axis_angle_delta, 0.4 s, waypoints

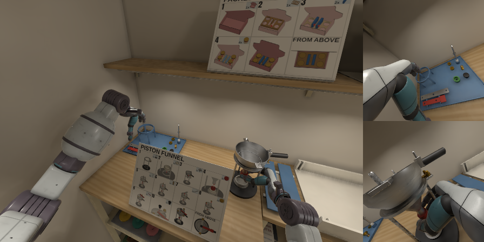R 643 -265 97, 56 68 -47, 77 -64 0, 39, tips 22 28 153, 30 88 155, 6 88 155. L 780 331 228, 0 7 -100, -100 3 1, 119, tips 22 30 142, 30 -146 143, 5 -146 144. Base. Camera 138 9 696, 85 9 -52, 10 -99 0

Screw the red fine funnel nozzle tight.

right position: 0.0 0.1 -0.1; rotation: -0.78 0.62 0.00 0.1; gripper: 2.9; thumb: 0.0 0.4 0.1; index: 0.0 -0.7 0.0; middle: 0.0 -0.6 0.0
left position: 0.0 0.1 -0.1; rotation: 0.07 0.99 0.11 0.1; thumb: -0.1 0.0 0.0; index: 0.0 0.0 0.0; middle: 0.0 0.0 0.0
base: 0.0 0.0 0.0
